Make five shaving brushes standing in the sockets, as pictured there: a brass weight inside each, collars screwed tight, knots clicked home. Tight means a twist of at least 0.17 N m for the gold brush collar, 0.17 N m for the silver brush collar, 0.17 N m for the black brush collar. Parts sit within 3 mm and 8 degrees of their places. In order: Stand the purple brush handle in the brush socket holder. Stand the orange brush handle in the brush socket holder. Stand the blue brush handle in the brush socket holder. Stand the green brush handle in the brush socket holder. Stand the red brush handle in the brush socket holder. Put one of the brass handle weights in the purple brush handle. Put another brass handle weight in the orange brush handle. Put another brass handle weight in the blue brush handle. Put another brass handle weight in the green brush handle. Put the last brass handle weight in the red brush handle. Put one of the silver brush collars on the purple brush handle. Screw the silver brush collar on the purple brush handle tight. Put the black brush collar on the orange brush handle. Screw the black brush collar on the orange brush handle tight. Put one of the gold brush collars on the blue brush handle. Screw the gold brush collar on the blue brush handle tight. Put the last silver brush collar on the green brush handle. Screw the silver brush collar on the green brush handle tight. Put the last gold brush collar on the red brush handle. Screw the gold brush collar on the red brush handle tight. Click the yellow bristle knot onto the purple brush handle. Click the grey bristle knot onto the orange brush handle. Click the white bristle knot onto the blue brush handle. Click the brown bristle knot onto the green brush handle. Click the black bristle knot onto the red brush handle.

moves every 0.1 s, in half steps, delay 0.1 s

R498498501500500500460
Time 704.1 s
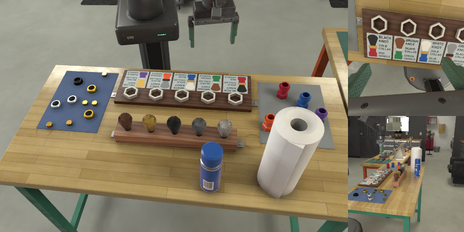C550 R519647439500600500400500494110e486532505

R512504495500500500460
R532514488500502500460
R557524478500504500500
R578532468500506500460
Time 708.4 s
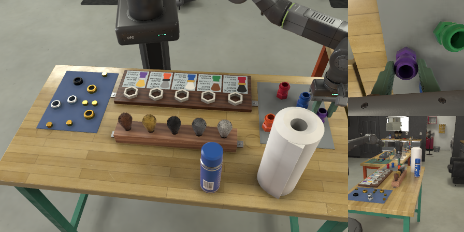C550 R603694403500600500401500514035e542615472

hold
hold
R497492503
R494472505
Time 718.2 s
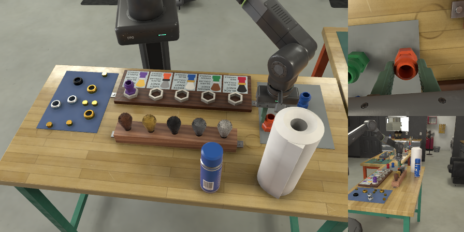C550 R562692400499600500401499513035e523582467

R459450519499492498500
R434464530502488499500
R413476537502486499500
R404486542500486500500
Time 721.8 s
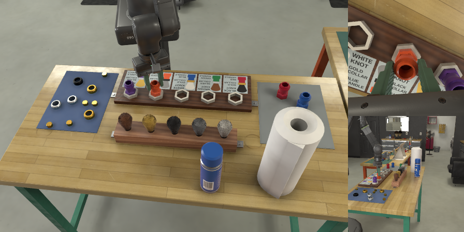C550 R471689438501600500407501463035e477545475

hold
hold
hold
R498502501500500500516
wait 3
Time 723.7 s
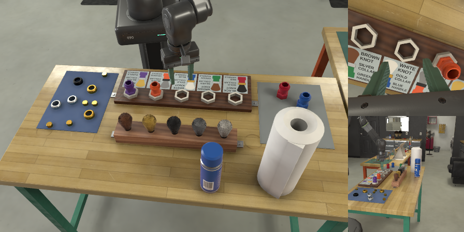C550 R497680435500600500404500473051e487542483

R602502487499512498500
R603502486499512498500
R602502487500512497500
R601502486500512497500
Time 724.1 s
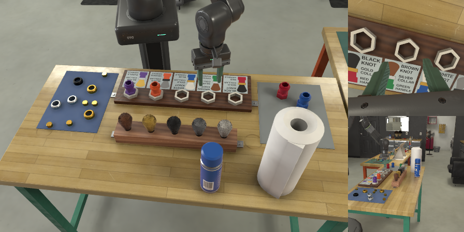C550 R520680431499600500402499482051e499547484

R601502486500512500500
R602502487500512500500
R602502487499512498500
R601502486499512498500
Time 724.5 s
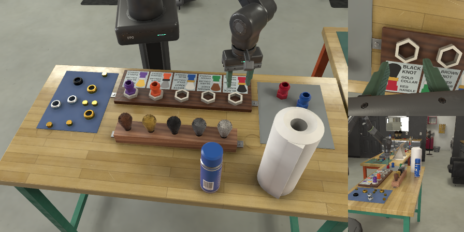C550 R546681428499600500400499493051e514556483

R601502486500514497500
R602502487500514497500
R602502487500512500500
R602500487500512500500
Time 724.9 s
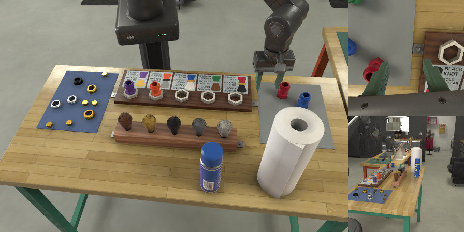C550 R569682425499600500400499503051e525566483

R601502486499512498500
R598502485499512498500
R585500489499510498500
R562500492499508498500
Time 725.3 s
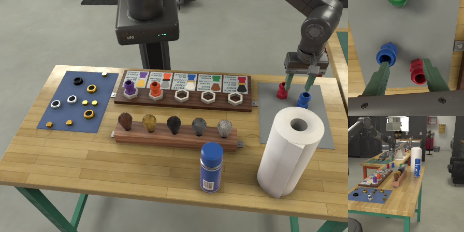C550 R590683422499600500401499512051e536580482

R537500497
R514498498
hold
hold
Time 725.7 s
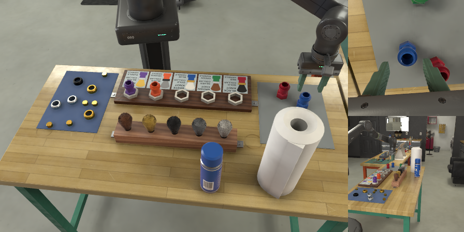C550 R596683421500600500401500514051e538584482

R497498503
R497506503
R495522504
R494534502
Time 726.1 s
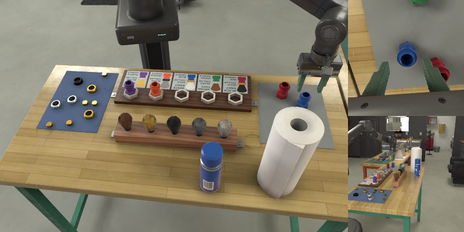C550 R595685421500600500401500514051e538585482

R496538501
R498532501
R498522501
R498512501500500500478
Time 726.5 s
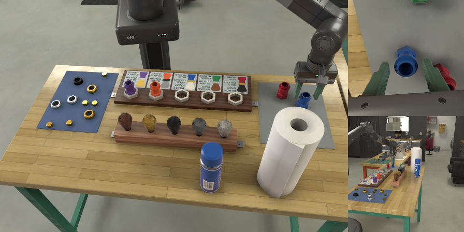C550 R595693421500600500401500514051e540589481

hold
R498500501
hold
hold
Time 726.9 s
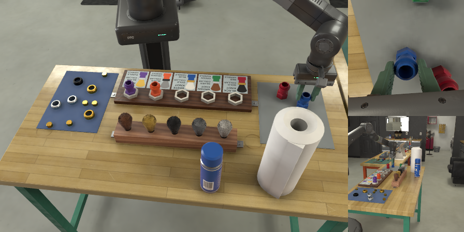C550 R595694421500600500401500514035e540589481

hold
R497498503500500500493
R497498503500500500504
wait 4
R497498503
hold
hold
hold
R493476501
R486452502
R468430506500498500500
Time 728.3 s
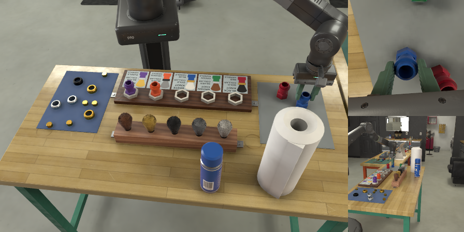C550 R594692421500600500401500514035e539588481

R448422510500496500500
R427436512500494500500
R409460517500494500500
R401482516500496500500
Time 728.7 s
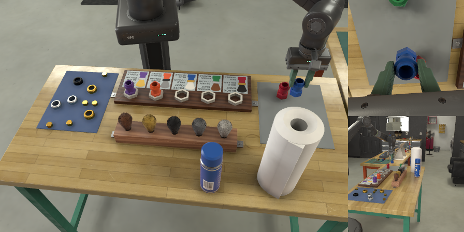C550 R584678423500600500401500511035e531572483

R398496516500496500500
R396506517501494502500
R396508517501494502500
R396508517500496500500
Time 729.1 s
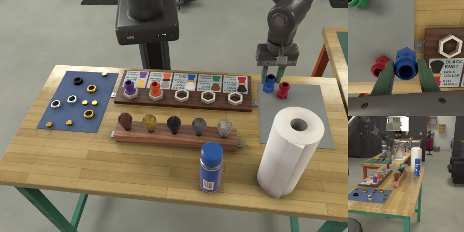C550 R559677426500600500400500507035e517557485

R396506517500496500500
R396506517500494500500
R398508516500494500500
R398508516498496501500
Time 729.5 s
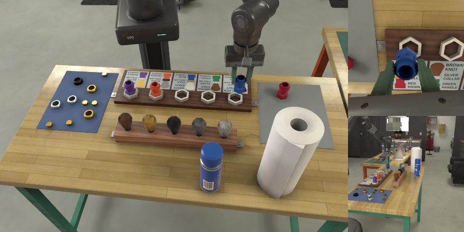C550 R539678429501600500400501503035e509551485

R396508517500496503500
R396508517501496502500
R398508516500496500500
R399508517500494500500
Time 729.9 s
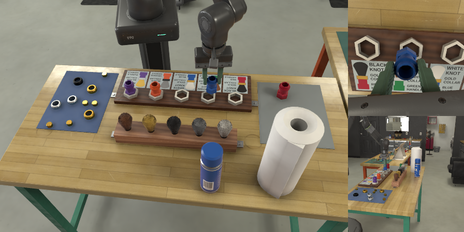C550 R513681432500600500400500499035e496546483

R404510516
R425512514498496501500
R448510510
R474506506
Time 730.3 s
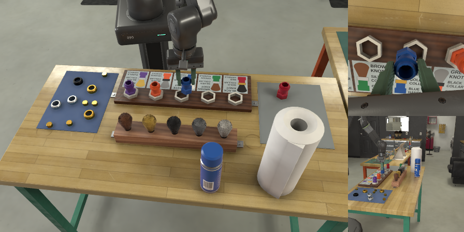C550 R496683435501600500400501496035e490544481

hold
hold
hold
hold
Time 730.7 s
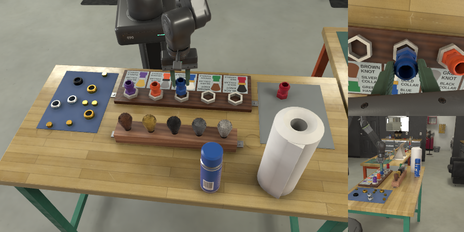C550 R493684435500600499400500496035e488544480

hold
hold
R500498500
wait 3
R500510503
R500518503
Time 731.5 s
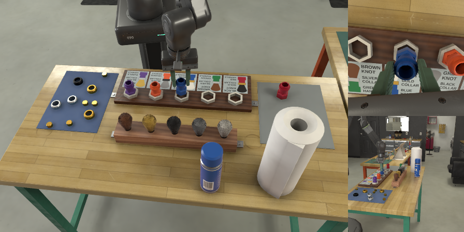C550 R493685435500600499400500496035e489545480

R498520501500498500500
R498516501
R498514501
R498512501
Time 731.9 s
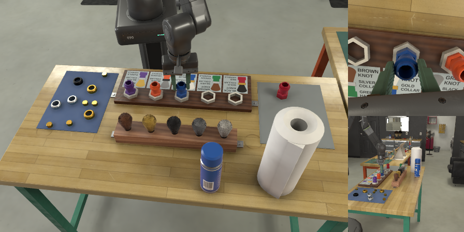C550 R493689435500600500400500495035e490547477

R498508501
hold
hold
R500500503500500500517
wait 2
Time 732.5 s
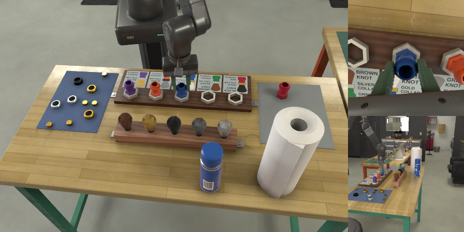C550 R493690435500600500400500495035e491548476

hold
R498500501
hold
R500486500
R501460502
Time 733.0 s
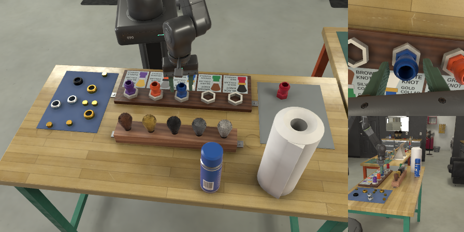C550 R493691435500600500400500495052e491549476

R513446497500502500500
R532450488
R557466475500504500500
R582486464500506500500
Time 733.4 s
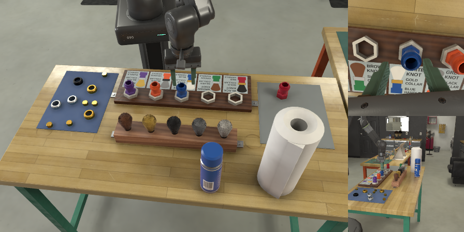C550 R497681434500600500400500496052e489544482

R597500457502506499500
R602504456502506499500
R600504457499506498500
R601502459499506498500
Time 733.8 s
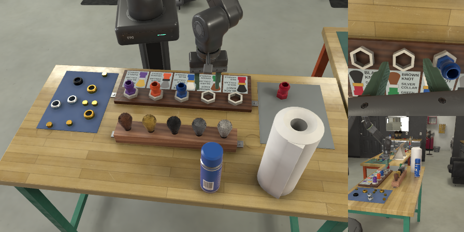C550 R520680423500600500400500501052e502551479

R600502457499506498500
R600504457499506498500
R600504457500506500500
R600502457500506500500
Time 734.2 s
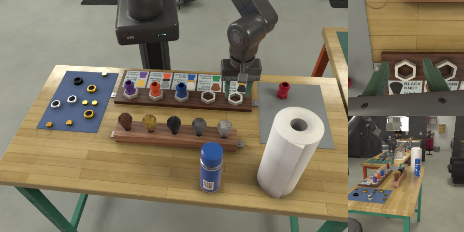C550 R543681414500600500400500506052e513562475

R599502456499506498500
R599504456499506498500
R600504457499506498500
R600502457499506498500
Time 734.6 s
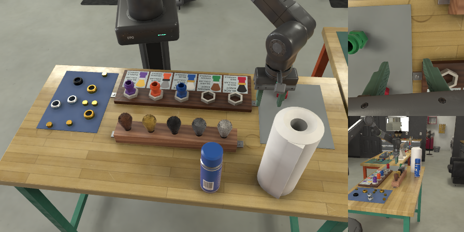C550 R566682404499600500401499510052e525578471

R587500463499504498500
R565500471499504498500
R537498482
R513498494
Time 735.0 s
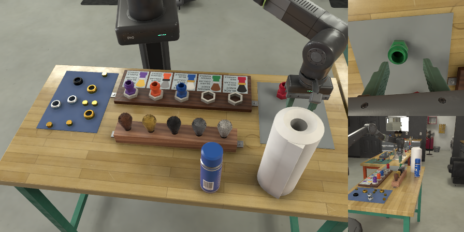C550 R583683397499600500401499514052e532595468

hold
hold
hold
R498524501
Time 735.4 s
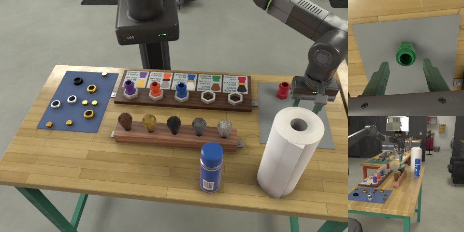C550 R584683396500600500401500514052e532595468

R498548501
R498550501
R498532501500500500478
R498514501
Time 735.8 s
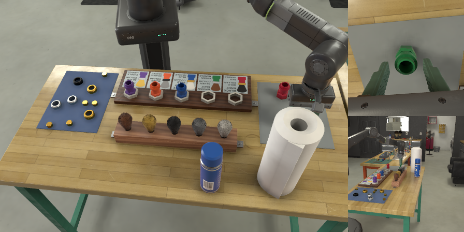C550 R584691396500600500401500514052e533600467

R498504501
hold
hold
hold
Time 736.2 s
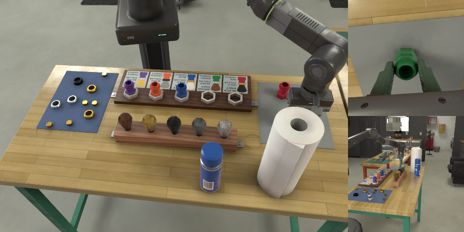C550 R584694396500600500401500514035e534601467

R498498501
R498498501499500498493
R498498501499500498504
hold
hold
